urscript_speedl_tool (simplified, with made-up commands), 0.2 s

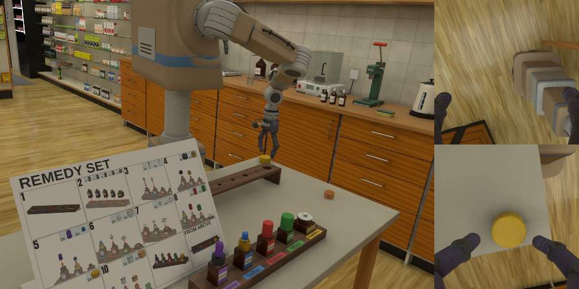R 240 498 1378, 0 100 1, -45 0 89, 61, tips 0 -39 146, 0 38 146. L 17 130 1778, 0 100 0, 47 0 -88, 126, tips 0 75 146, 0 -74 147. Base. Camera 547, 2 33 94, 100 -6 0

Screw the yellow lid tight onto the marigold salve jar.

right: speedl(in_tool([0.002, -0.001, 0.016, 0.00, 0.00, 0.00]), a=5)
right: rq_move(132)
right: set_thumb([0.000, 0.000, 0.000])
right: set_index([0.000, 0.000, 0.000])
left: speedl(in_tool([0.000, 0.000, 0.000, 0.00, 0.00, 0.00]), a=5)
left: rq_move(0)
left: set_thumb([0.000, 0.000, 0.000])
left: set_index([0.000, 0.000, 0.000])
set_base([0.000, 0.000, 0.00])
